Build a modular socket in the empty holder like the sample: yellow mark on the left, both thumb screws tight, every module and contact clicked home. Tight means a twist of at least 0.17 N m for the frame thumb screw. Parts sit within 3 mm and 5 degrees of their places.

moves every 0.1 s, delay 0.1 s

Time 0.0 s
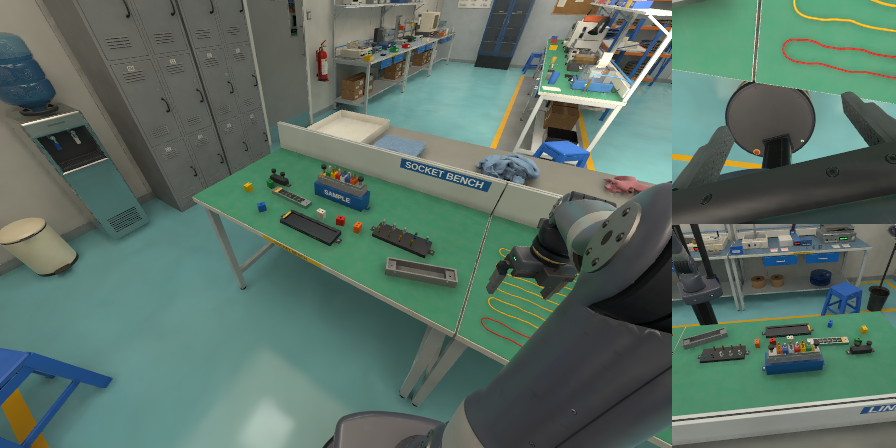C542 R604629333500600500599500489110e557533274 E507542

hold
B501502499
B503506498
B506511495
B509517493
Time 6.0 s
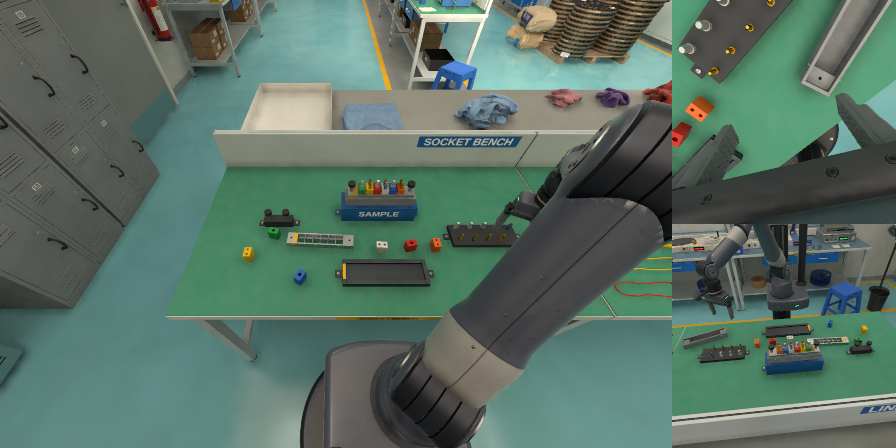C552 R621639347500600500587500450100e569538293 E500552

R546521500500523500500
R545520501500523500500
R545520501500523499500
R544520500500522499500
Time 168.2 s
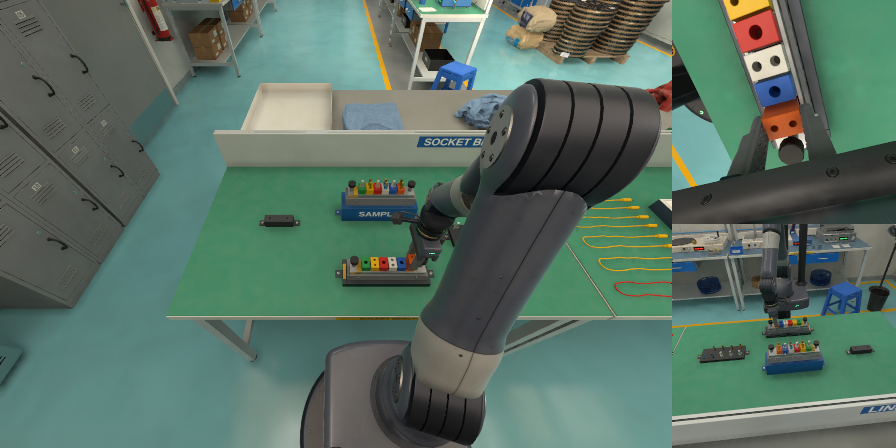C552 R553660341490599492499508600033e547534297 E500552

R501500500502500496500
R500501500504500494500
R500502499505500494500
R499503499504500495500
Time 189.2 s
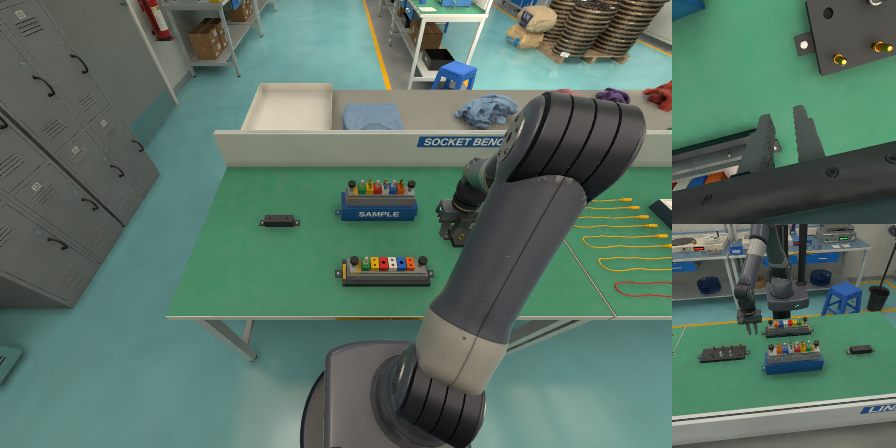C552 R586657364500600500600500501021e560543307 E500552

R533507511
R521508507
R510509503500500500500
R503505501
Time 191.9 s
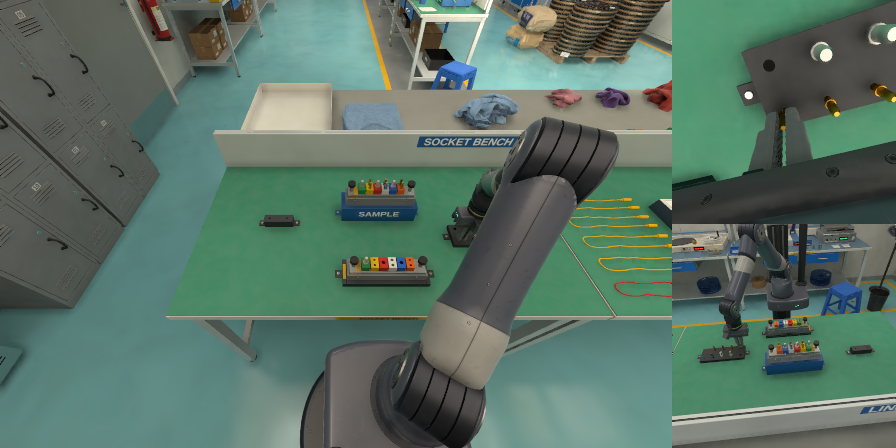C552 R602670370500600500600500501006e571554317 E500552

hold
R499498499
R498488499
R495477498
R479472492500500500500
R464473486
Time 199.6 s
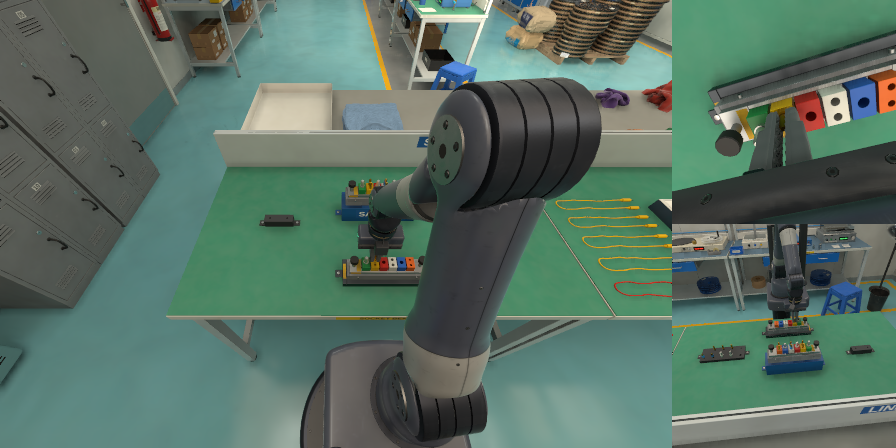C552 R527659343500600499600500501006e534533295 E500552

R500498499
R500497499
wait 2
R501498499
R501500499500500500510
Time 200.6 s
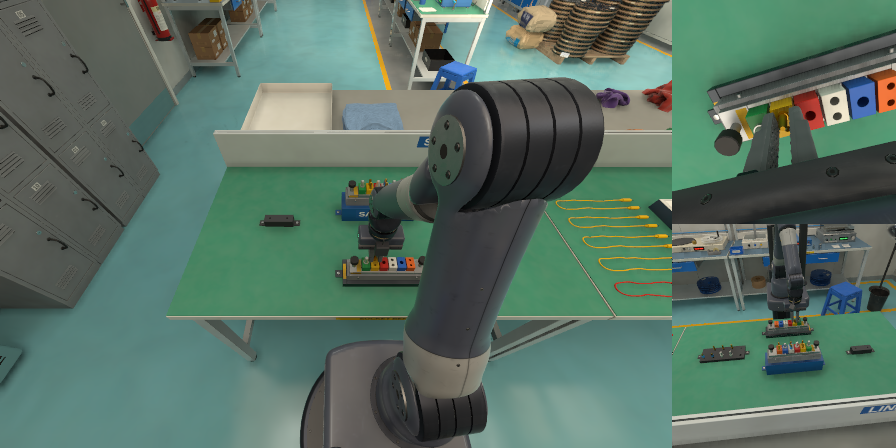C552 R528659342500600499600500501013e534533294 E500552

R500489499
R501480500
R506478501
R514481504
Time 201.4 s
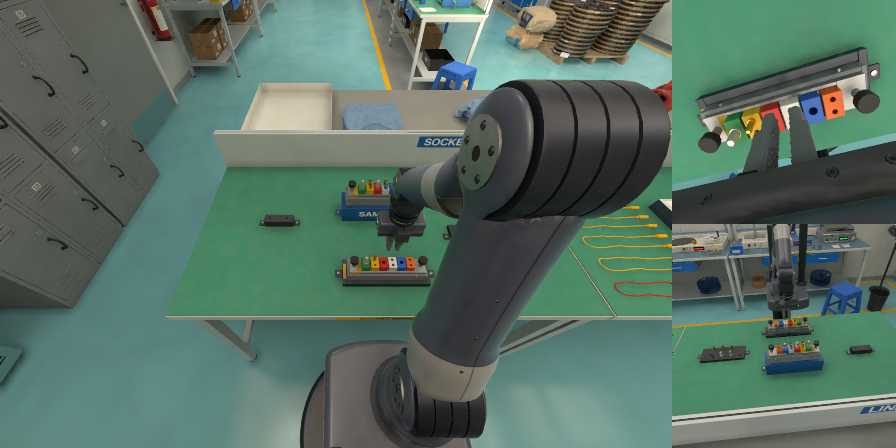C552 R541650347500600499600500501013e538531289 E500552

R551507516
R550507515
R550507515
R550506516
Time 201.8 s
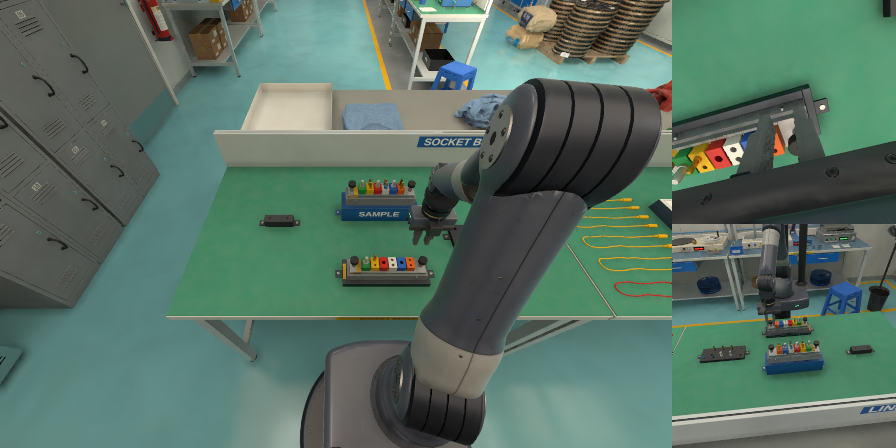C552 R563653354499600499600501501021e547534297 E500552

R549506515
R550507515501500499500
R550507515
R549506515
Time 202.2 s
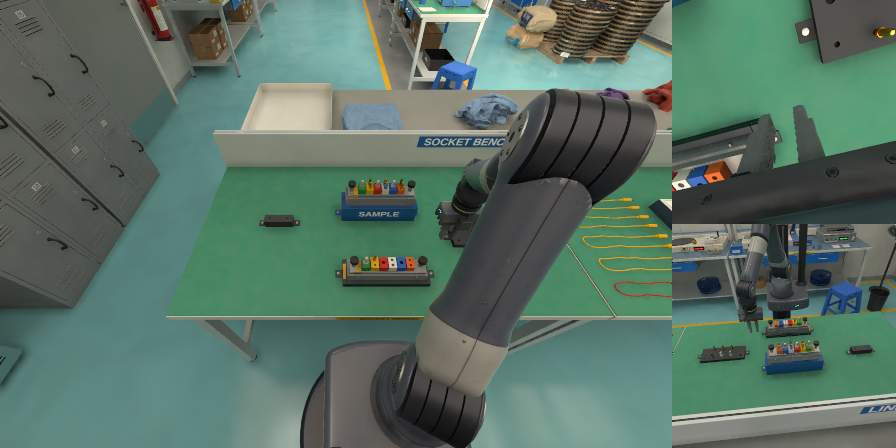C552 R585656361500600499600500501021e558540304 E500552

R550506516
R547506515
R540507512
R531507509
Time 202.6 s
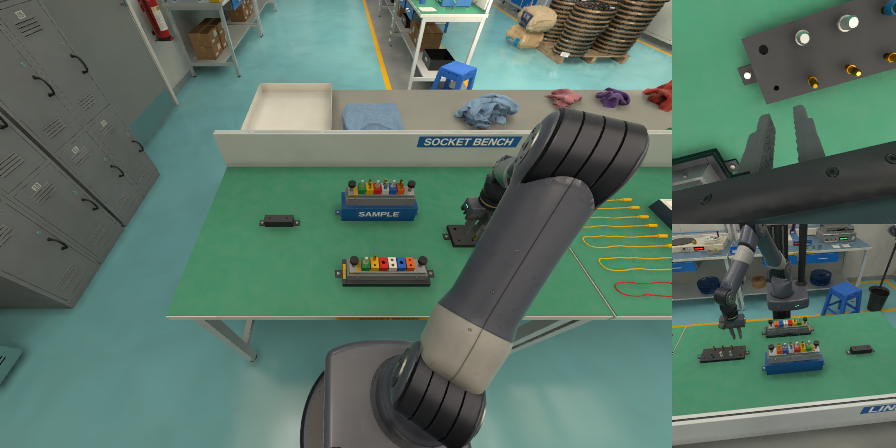C552 R605659367500600499600500501021e569548311 E500552

R519507506
R510507503
R503504500
hold
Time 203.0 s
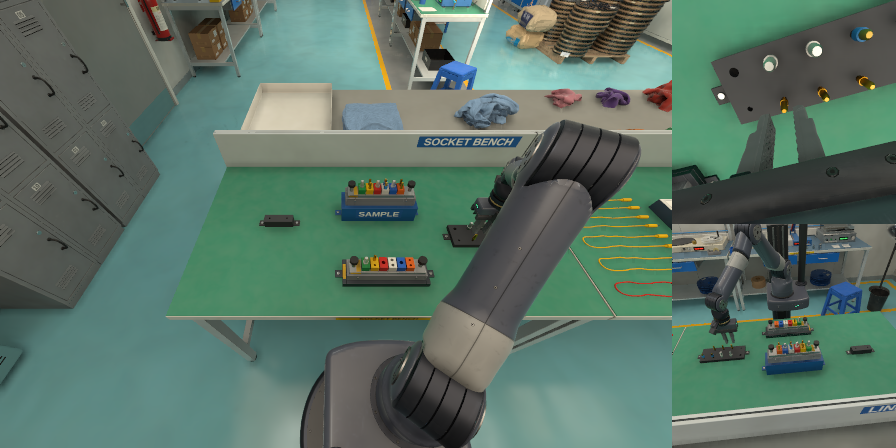C552 R613662370500600499600500501021e575554314 E500552

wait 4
R499499499
hold
hold
hold
R500507500
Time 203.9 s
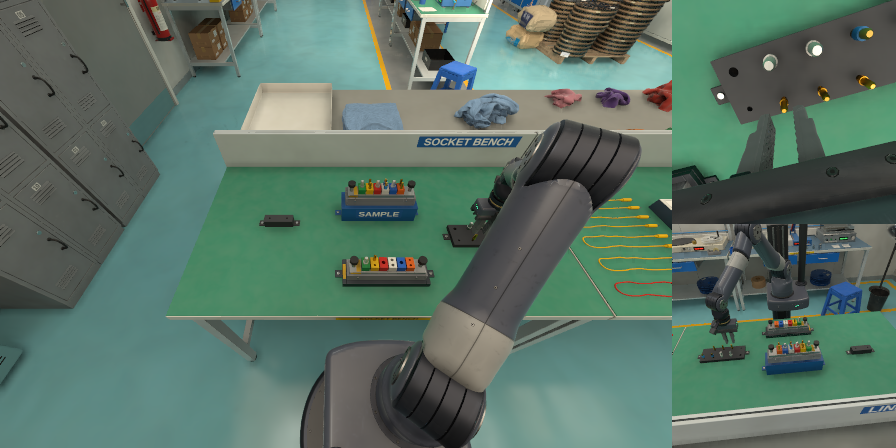C552 R613662370500600500600500501021e575554314 E500552

R500514499
R499516499
R499515499
R500511499
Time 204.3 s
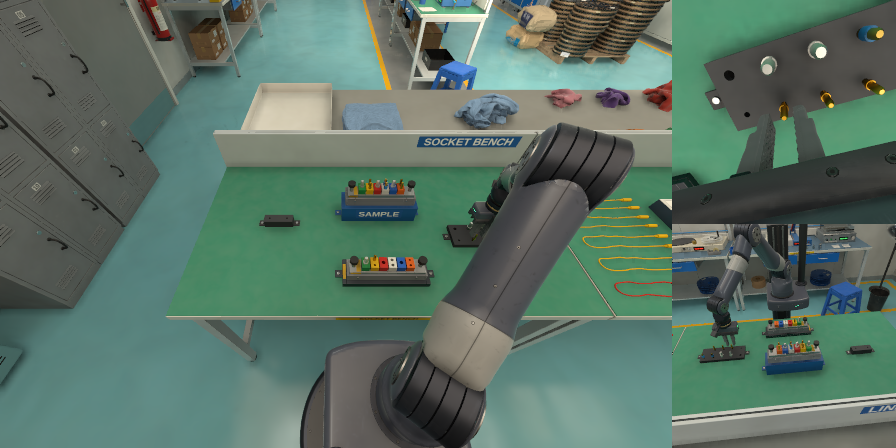C552 R613667370500600500600500501021e576556316 E500552

R500506499
R500502499501500500500
hold
hold
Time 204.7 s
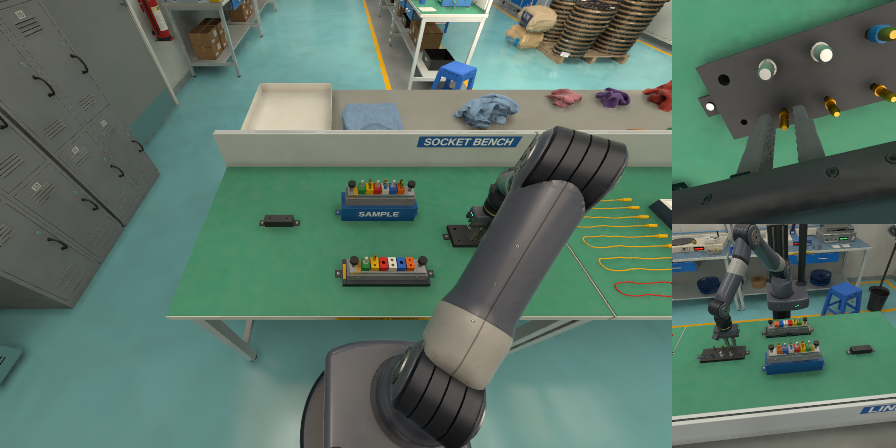C552 R613671370500600500600500501021e577558317 E500552

R499499500500500500479
hold
hold
hold
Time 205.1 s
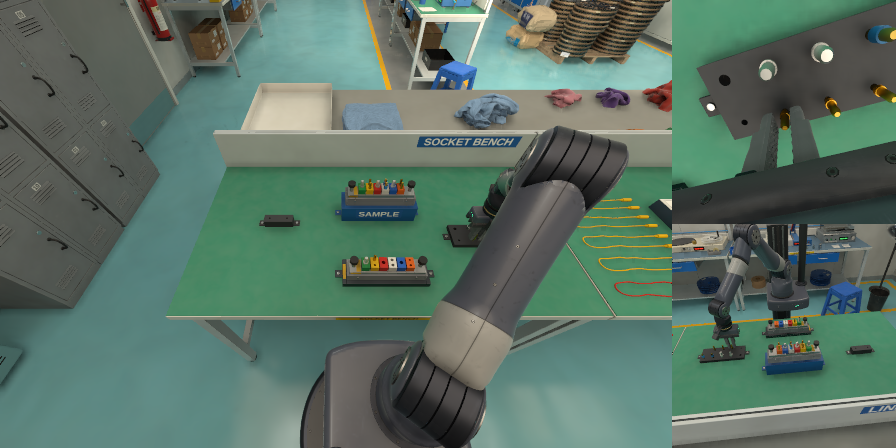C552 R613670370500600500600500501011e577558317 E500552

hold
hold
R500497499
R499487499
R496475498
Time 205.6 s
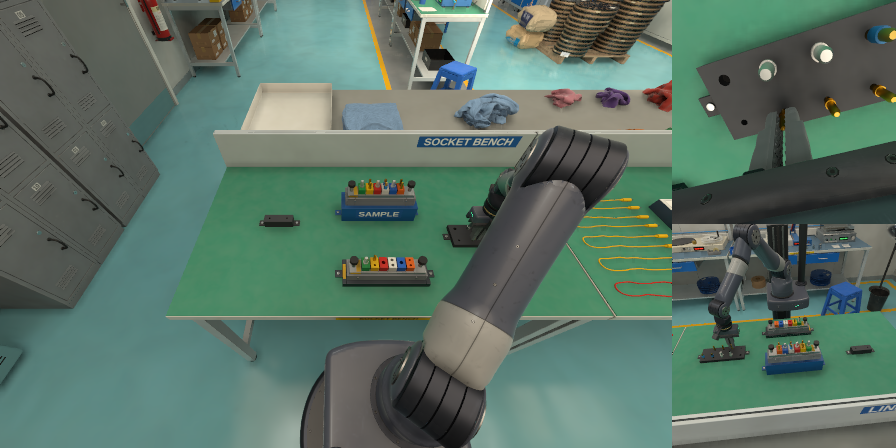C552 R613670370500600500600500501006e577557317 E500552

R482467493
R467467487
R456473484
R450482482
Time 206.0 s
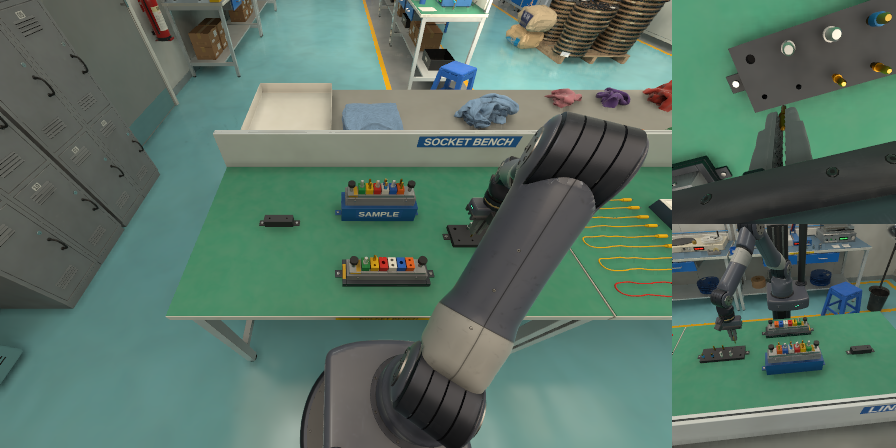C552 R605658367501600501600499501006e570548310 E500552

R448489480
R448492480
R447493480
R446493480
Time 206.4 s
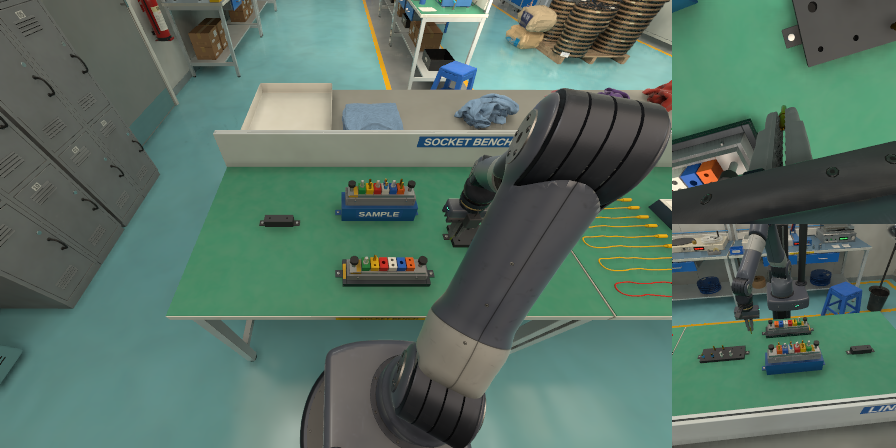C552 R583652359501600500600499501006e557538302 E500552

R448494481
R447494481
R447494480
R448494480
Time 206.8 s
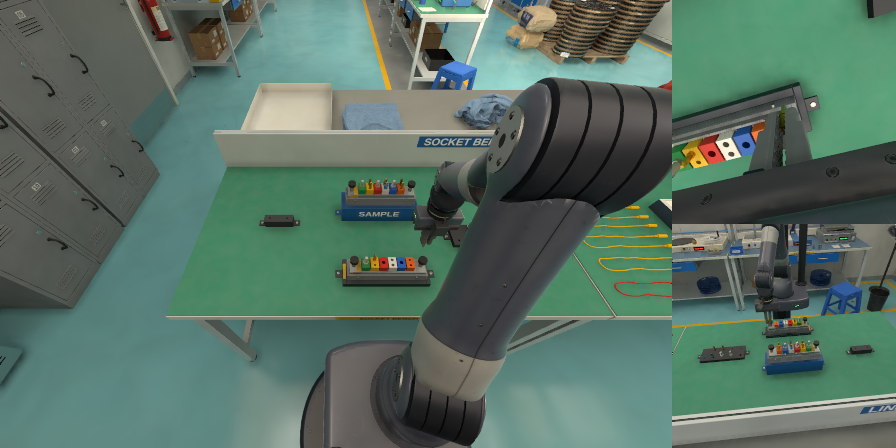C552 R560650350501600501600499501006e546532292 E500552

R448494481
R449495482
R456500484
R466505488
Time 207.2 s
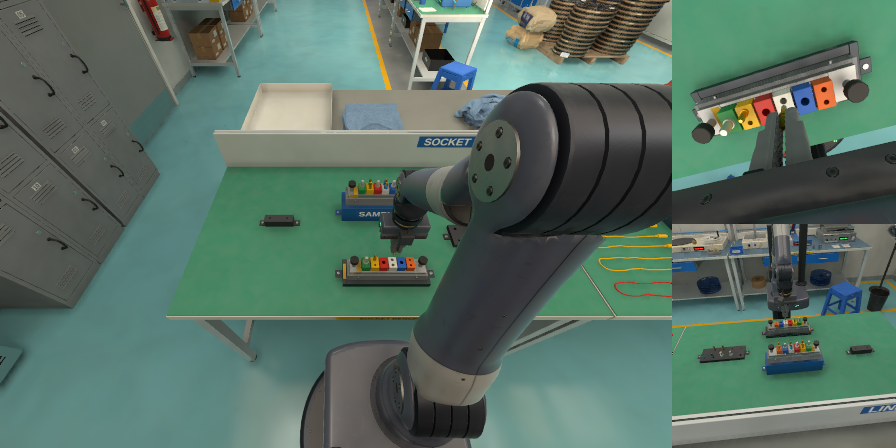C552 R538648342501600501600499501006e538529283 E500552

R478509492
R490511496
R497507499
R500502500
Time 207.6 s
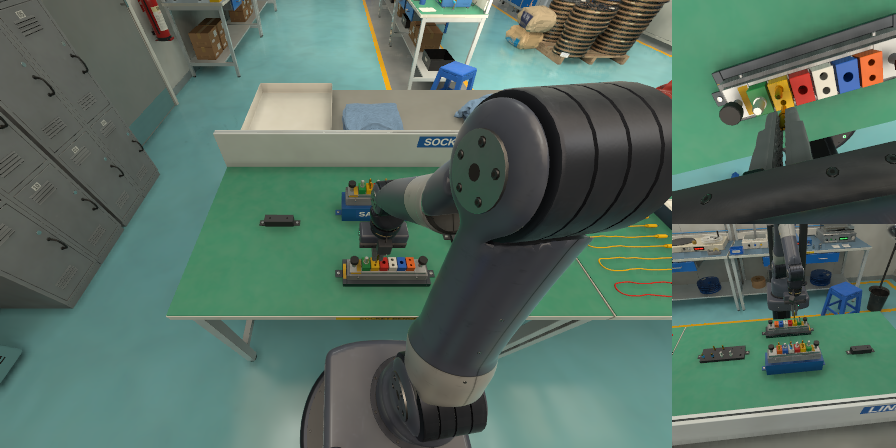C552 R527651338500600500600500501006e535529284 E500552

hold
hold
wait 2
R501500501
R502500501
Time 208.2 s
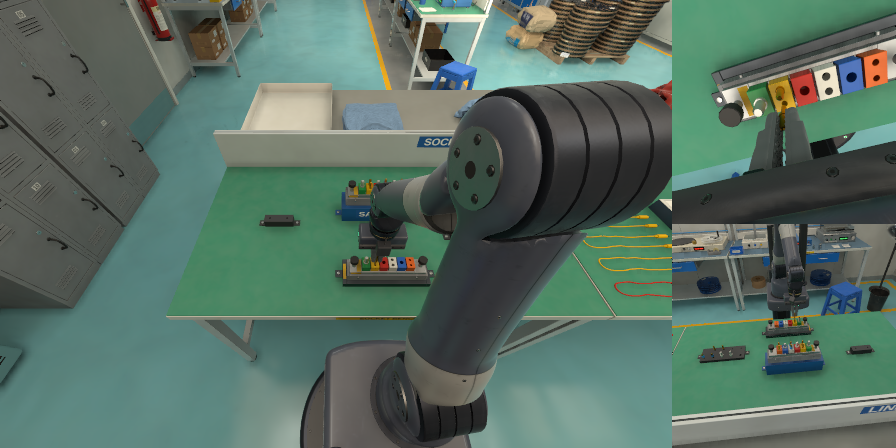C552 R527652338500600500600500501006e535529284 E500552

hold
hold
hold
R500502499
R500505499
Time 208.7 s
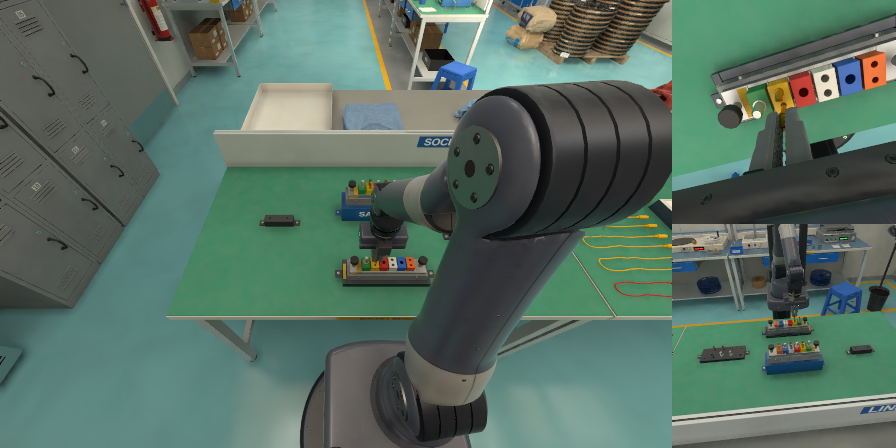C552 R527652339500600500600500501006e535529285 E500552

R501506499
R501506500
R501508500
R501511500
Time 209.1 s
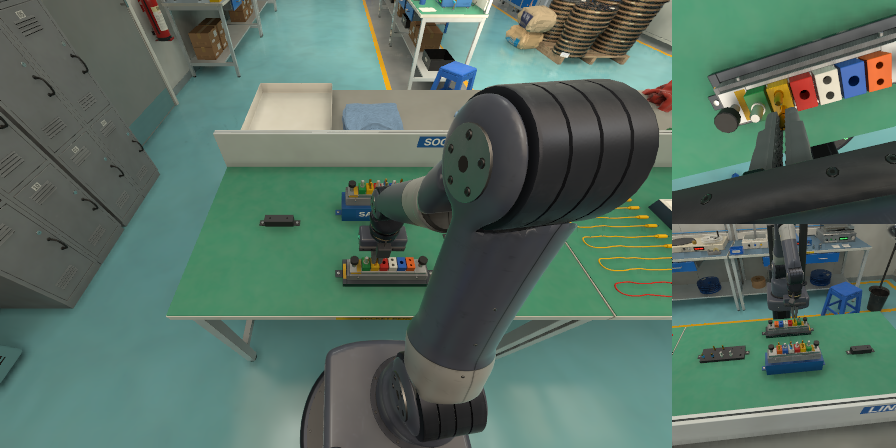C552 R527655339500600500600500501006e534530287 E500552

R500511499
R500510499
R501509499
R501510499
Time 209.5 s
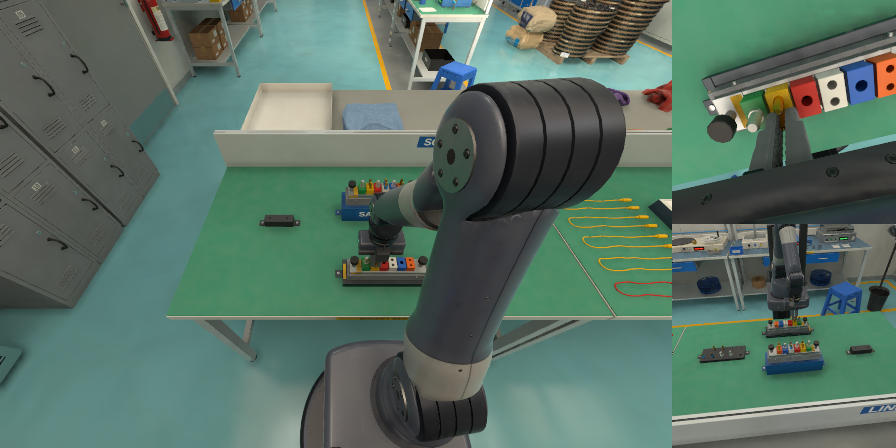C552 R527659339500600501600500501006e534531291 E500552

R501510499499500500500
hold
R501505499
R501501499
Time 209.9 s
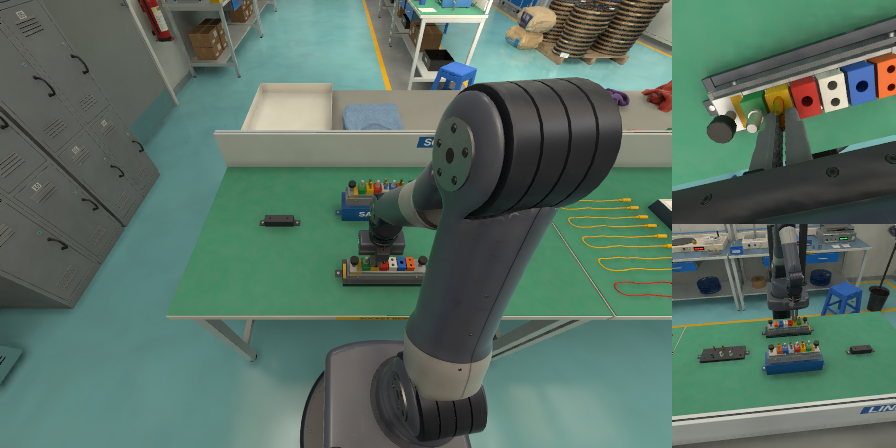C552 R527659339500600501600500501006e534532292 E500552

R501499499
R501497499
R501496499
hold
hold
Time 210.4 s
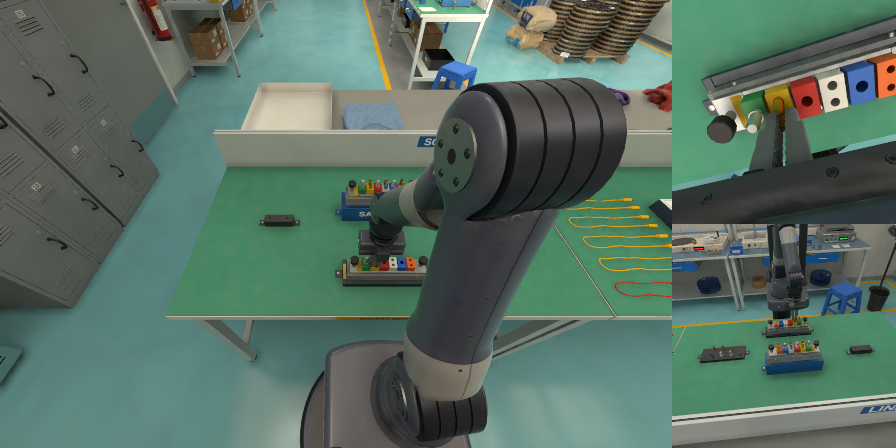C552 R528659338500600500600500501006e534531291 E500552

hold
R500498499
R500499499500500500510
R500499499500500500507
hold
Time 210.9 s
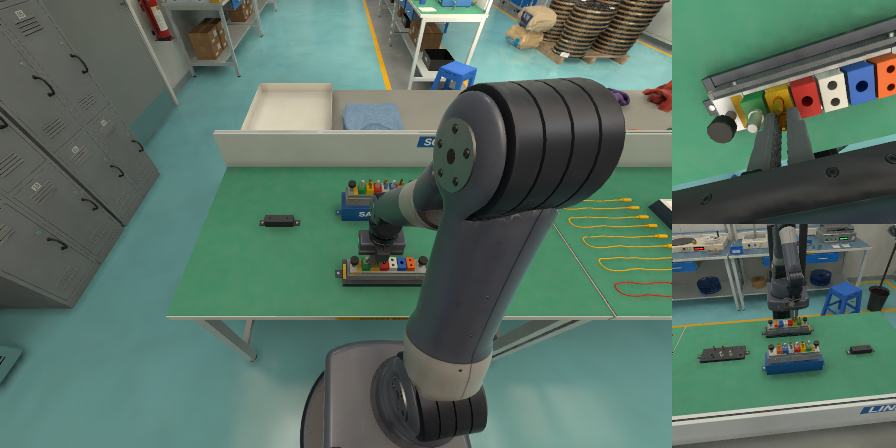C552 R527659338500600500600500501013e534531291 E500552

R501500500
R501498500
R501488500
R501478500
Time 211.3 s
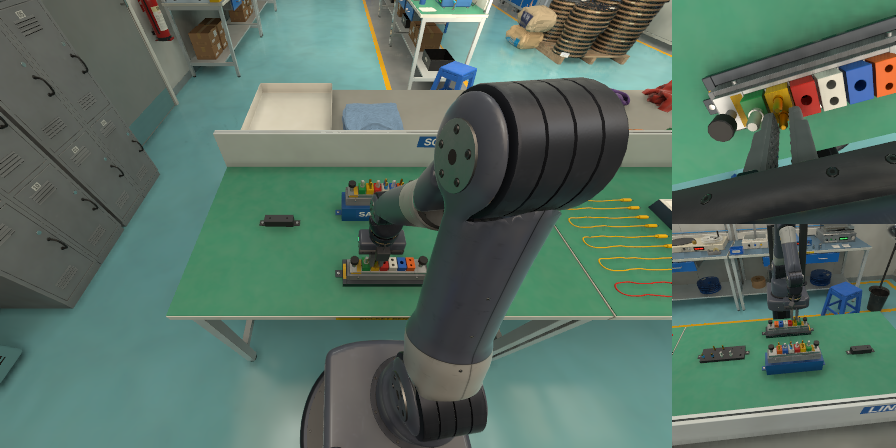C552 R528658338500600500600500501013e534531290 E500552

R504475501
R511478505500500500512
R526489513
R540499520
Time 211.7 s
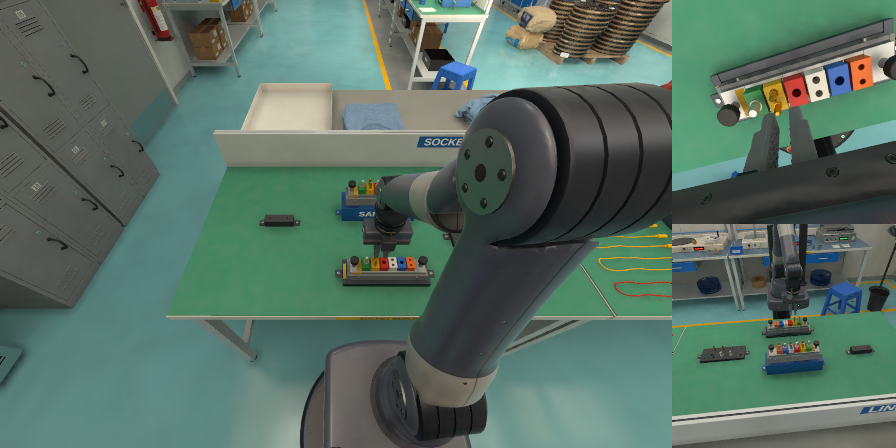C552 R531648340500600500600500501018e536529283 E500552

R548506524
R550507525
R552508525
R550508524
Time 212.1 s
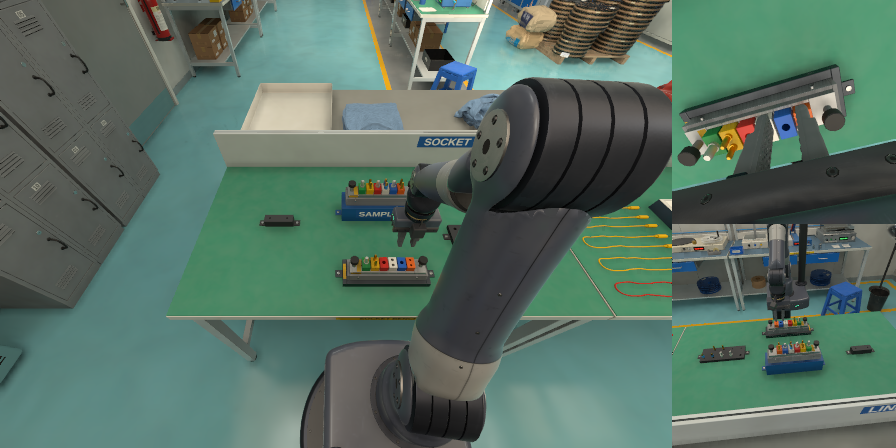C552 R551650351500600500600500501025e542531291 E500552

R549508525
R551508525
R551508525
R551508525
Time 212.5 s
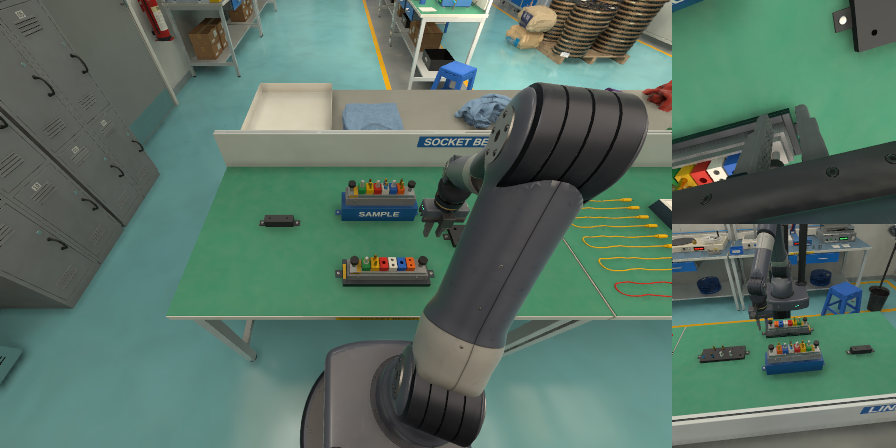C552 R573653361500600500600500501025e552537302 E500552

R550508525
R548508524
R548508524
R547508523
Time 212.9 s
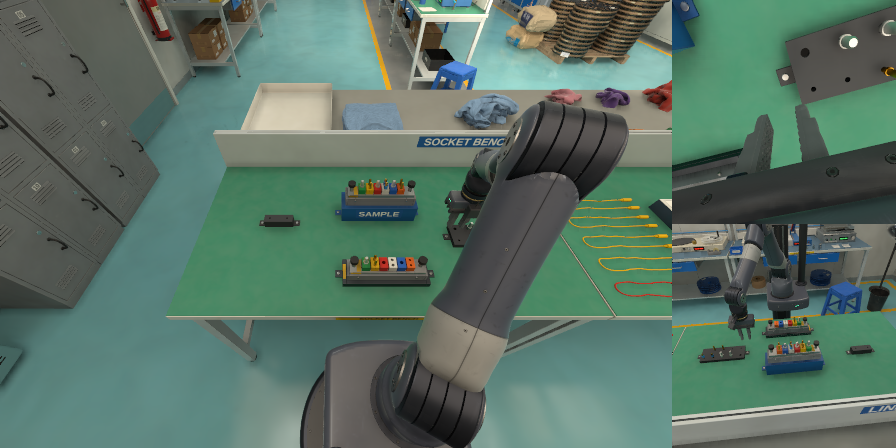C552 R595657373500600500600500501025e563547312 E500552

R541507520
R534507516
R522508510
R511509505
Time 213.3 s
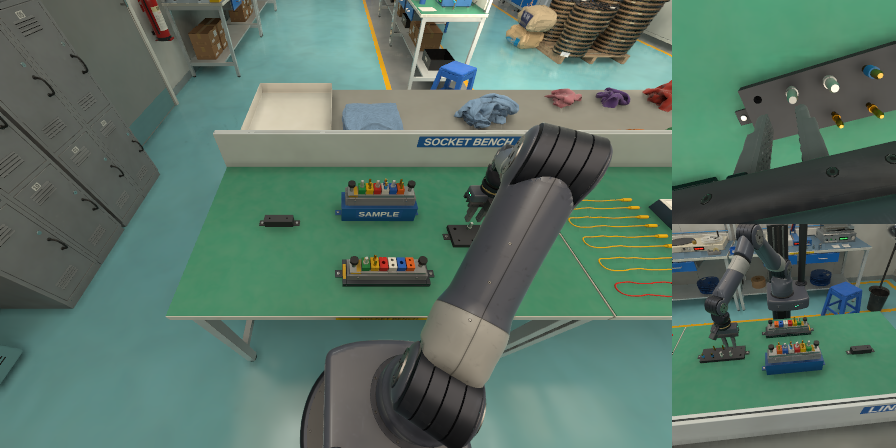C552 R611660381500600500600500501025e573558319 E500552

R503505502
hold
hold
hold
hold
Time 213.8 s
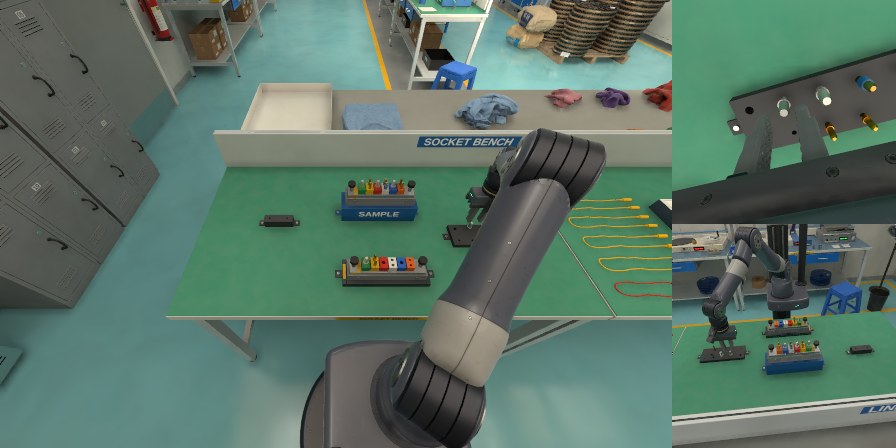C552 R613662382500600500600500501025e575561321 E500552

hold
R499499498
hold
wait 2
R500506499
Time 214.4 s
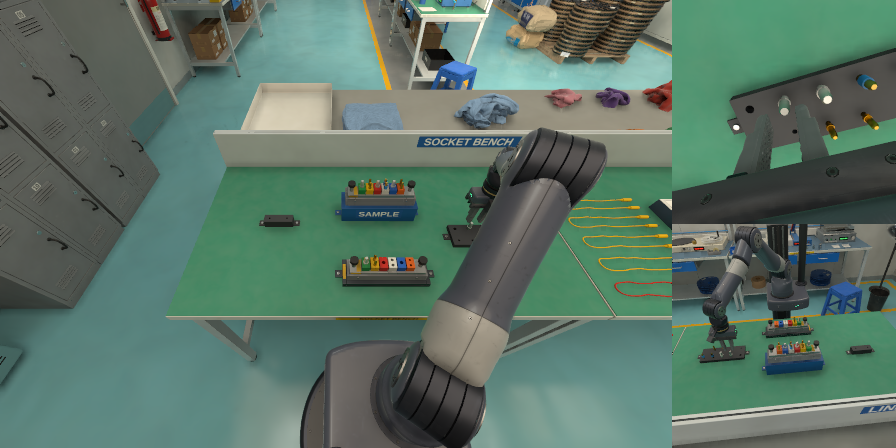C552 R613662381500600500600500501025e575560320 E500552

R500513499
R500516499
R500514500
R500510499
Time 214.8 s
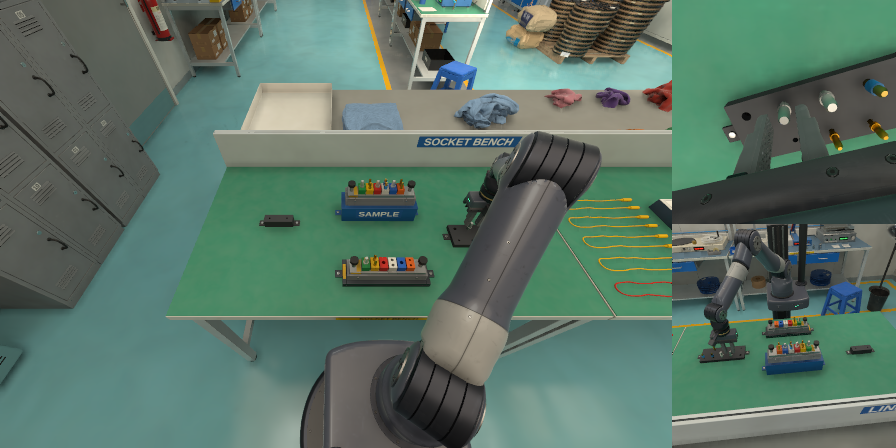C552 R613668382500600500600500501025e576562322 E500552

R499506499
hold
hold
R500499499500500500475
hold
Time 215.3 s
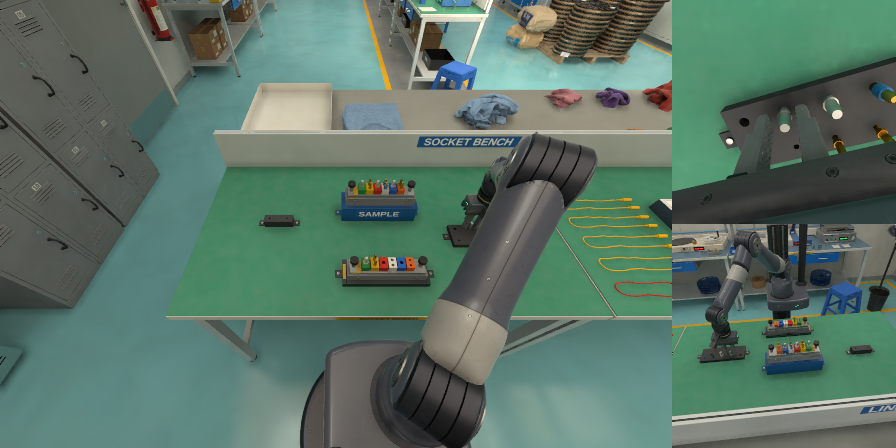C552 R613670382500600500600500501025e577564323 E500552

hold
hold
hold
hold
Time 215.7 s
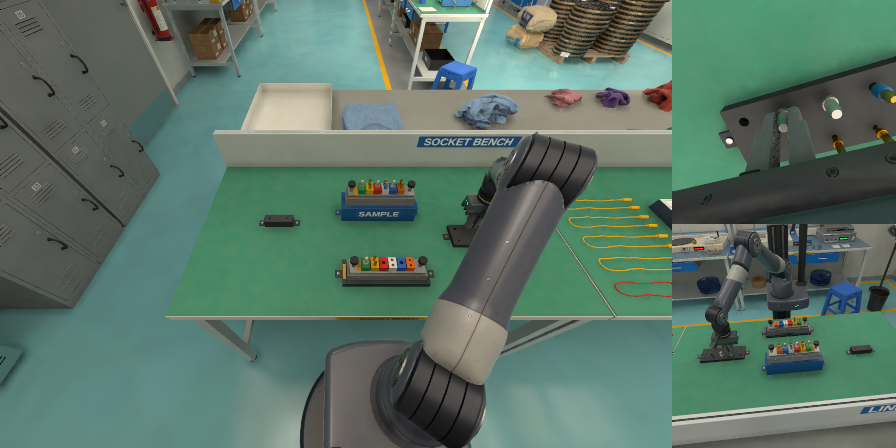C552 R613670382500600500600500501010e577564323 E500552

R500497499
R499487499
R495477497
R481474490
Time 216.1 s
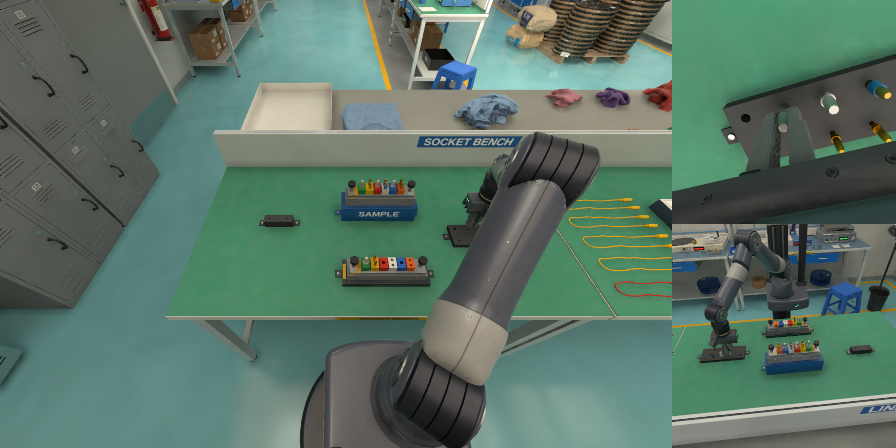C552 R613667381500600500600500501010e576563322 E500552

R467474483
R457480478
R454487475
R451490474
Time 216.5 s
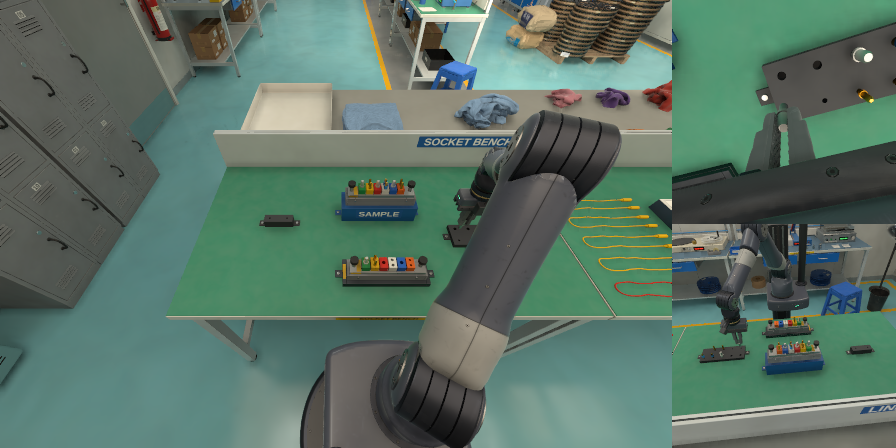C552 R598658374501600500600499501010e568551315 E500552

R451490474
R452490475
R452490475
R452491474
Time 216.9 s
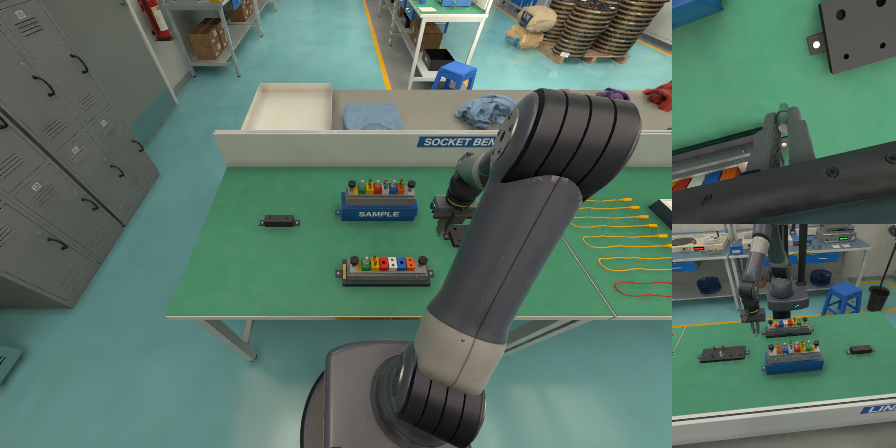C552 R577654363501600500600499501010e556540306 E500552

R451491474
R452491475
R452490475
R453491475
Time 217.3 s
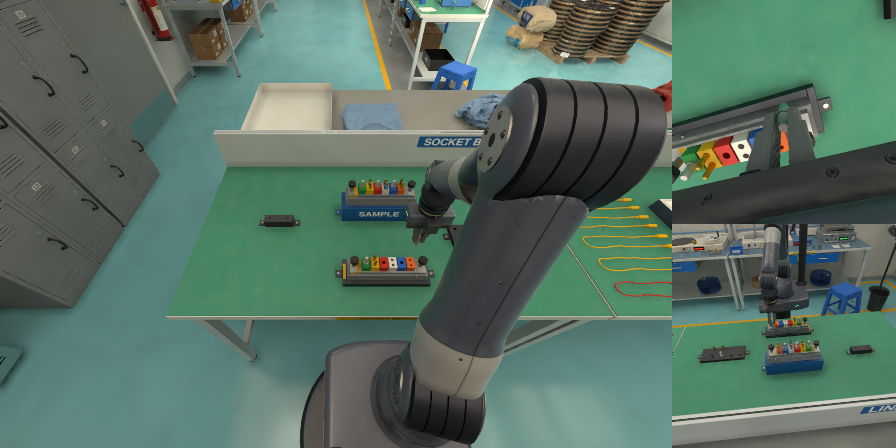C552 R556650352501600500600499501010e546533295 E500552

R454493476
R461498480
R469503484
R481508490
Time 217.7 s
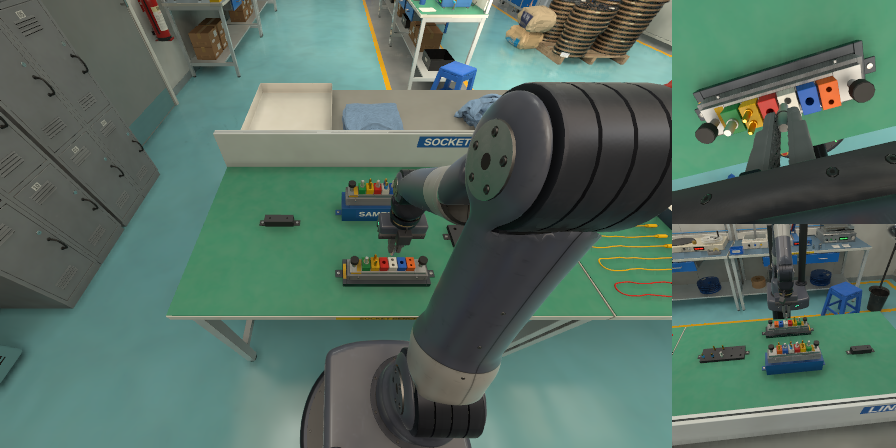C552 R537649342501600500600499501010e538529285 E500552

R492510495
R498507498
hold
hold
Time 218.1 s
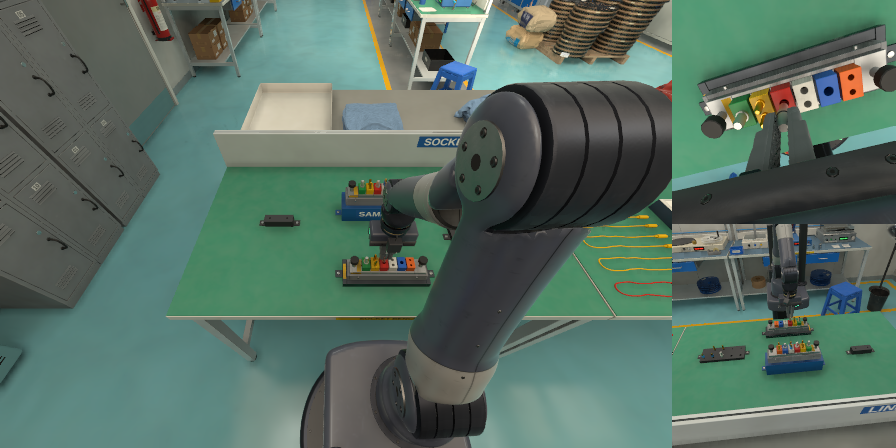C552 R534652340500600500600500501010e537530286 E500552

hold
hold
hold
R501500501
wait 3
R501502499
R501505499
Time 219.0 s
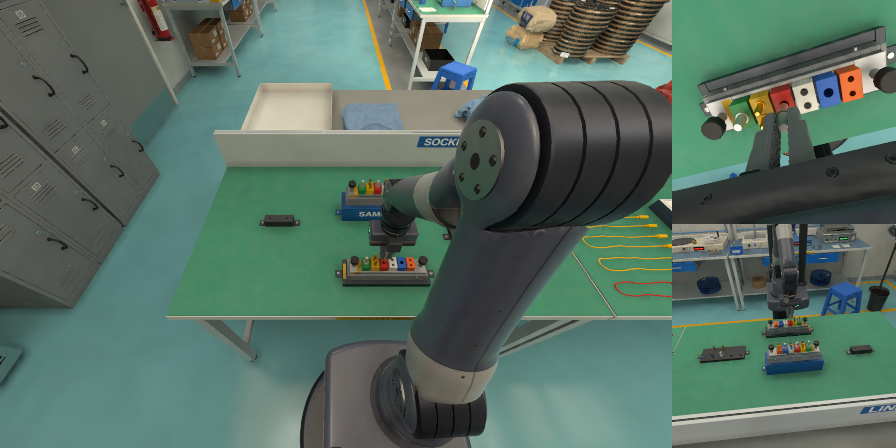C552 R534652341500600500600500501010e537530286 E500552

R501506500
R500506499
R500509499
R500513499
